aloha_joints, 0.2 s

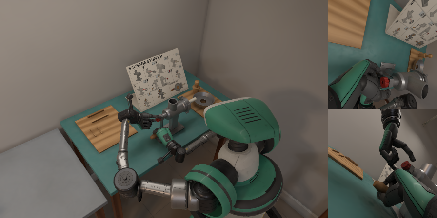R joints 61 22 -82 112 -43 -98 81, 558 -16 35, 76 -22 -61, 60 -9 79, 0, tips 17 36 122, 17 49 124, 7 45 63, -10 43 56, -22 42 51. L joints 97 35 -74 83 -63 70 -98, 554 -25 152, -52 -82 -25, -56 10 82, 31, tips 15 -15 125, 15 -78 126, 6 -44 74, -10 -41 66, -21 -39 60. Torso joints 135. Base. Camera -71 677 1070, 47 -57 -67, -75 -67 4
[1.690, 0.615, -1.285, 1.455, -1.102, 1.230, -1.711, 0.32, 0.015, -0.015, 0.125, 0.015, -0.078, 0.126, 0.006, -0.044, 0.074, -0.010, -0.041, 0.066, -0.021, -0.039, 0.060, 1.057, 0.385, -1.429, 1.950, -0.748, -1.706, 1.418, 0.00, 0.017, 0.036, 0.122, 0.017, 0.049, 0.124, 0.007, 0.045, 0.063, -0.010, 0.043, 0.056, -0.022, 0.042, 0.051, 0.135, 0.000, 0.000, 0.000]

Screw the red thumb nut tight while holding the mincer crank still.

[1.710, 0.605, -1.297, 1.441, -1.103, 1.263, -1.671, 0.32, 0.015, -0.015, 0.125, 0.016, -0.078, 0.126, 0.006, -0.044, 0.074, -0.010, -0.041, 0.066, -0.021, -0.039, 0.060, 1.057, 0.387, -1.427, 1.957, -0.748, -1.707, 1.415, 0.00, 0.018, 0.059, 0.113, 0.021, 0.032, 0.115, 0.007, 0.045, 0.063, -0.011, 0.043, 0.055, -0.021, 0.041, 0.052, 0.136, 0.000, 0.000, 0.000]
